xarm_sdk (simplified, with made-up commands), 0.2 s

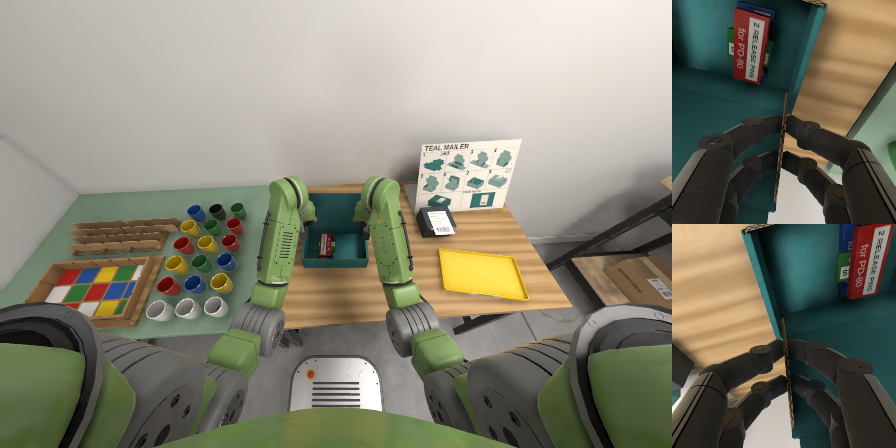R 566 -102 189, 38 1 -92, 18 98 8, 0, tips 18 -4 146, 18 8 145, -18 10 147, -18 -2 145. L 566 111 191, 39 0 -92, -18 98 -8, 0, tips 18 5 145, 18 -7 146, -18 -9 147, -18 3 145. Base. Head 0 54. Camera 106 0 811, 58 0 -81, 0 -100 0
right.set_servo_cartesian([565.7, -102.3, 189.1, 174.9, 22.1, 167.8])
right.set_gripper_position(0)
right.move_thumb(17.9, -4.3, 145.8)
right.move_index(18.4, 7.7, 145.3)
right.move_middle(-18.4, 9.6, 147.1)
right.move_ring(-18.4, -2.3, 145.3)
left.set_servo_cartesian([566.2, 110.9, 190.5, -174.9, 22.5, -167.4])
left.set_gripper_position(0)
left.move_thumb(18.2, 5.4, 145.4)
left.move_index(18.4, -6.5, 145.5)
left.move_middle(-18.4, -9.4, 146.6)
left.move_ring(-18.4, 2.6, 145.2)
base.move(0.0, 0.0, 0.0)
head.move(0.1, 54.4)

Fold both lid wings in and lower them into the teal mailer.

right.set_servo_cartesian([565.4, -105.4, 188.0, 174.8, 22.8, 167.2])
right.move_thumb(18.2, 25.9, 124.5)
right.move_index(18.4, -32.1, 114.5)
right.move_middle(-18.4, -37.1, 112.0)
right.move_ring(-18.4, 34.9, 115.0)
left.set_servo_cartesian([565.9, 113.3, 188.6, -174.8, 23.1, -166.8])
left.move_thumb(18.5, -23.5, 125.5)
left.move_index(18.4, 33.4, 113.6)
left.move_middle(-18.4, 35.5, 113.3)
left.move_ring(-18.4, -34.8, 115.3)
base.move(0.1, 0.0, 0.0)
